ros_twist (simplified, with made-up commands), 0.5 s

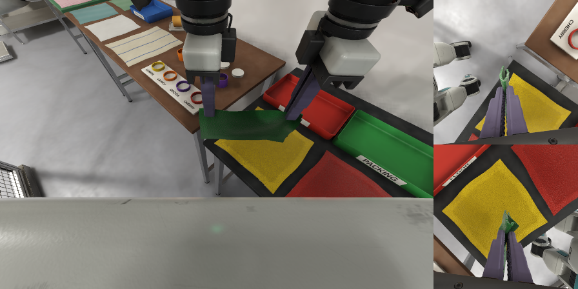R 378 -173 201, 0 0 -100, -100 5 0, 6. L 386 17 202, 0 0 -100, 100 -4 0, 4. Base. Head 0 60. Camera 137 1 466, 50 0 -87, 0 -100 0

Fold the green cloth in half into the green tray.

right_twist: {linear: {x: 0.000, y: 0.000, z: 0.000}, angular: {x: 0.00, y: 0.00, z: 0.00}}
right_gripper: {position: 0.007}
left_twist: {linear: {x: 0.000, y: -0.001, z: 0.000}, angular: {x: 0.00, y: 0.00, z: 0.00}}
left_gripper: {position: 0.000}
cmd_vel: {linear: {x: 0.041, y: -0.006}, angular: {z: -0.635}}
head: {pan: 0.00, tilt: 0.00}
